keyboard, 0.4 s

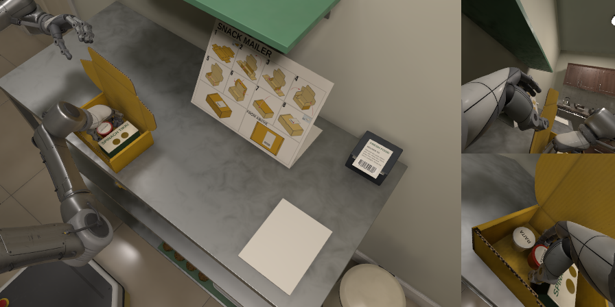R -413 1003 712, 0 100 1, 47 -1 89, 56, tips 13 14 134, 25 86 136, 6 86 135, -11 87 131. L -472 787 870, 48 27 -83, -76 61 -24, 62, tips 12 -12 134, 25 -90 136, 6 -90 136, -11 -90 131. Base. Camera 1872, 0 85 53, 100 0 0

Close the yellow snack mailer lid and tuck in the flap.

R> x1 L> d43 s39 x1
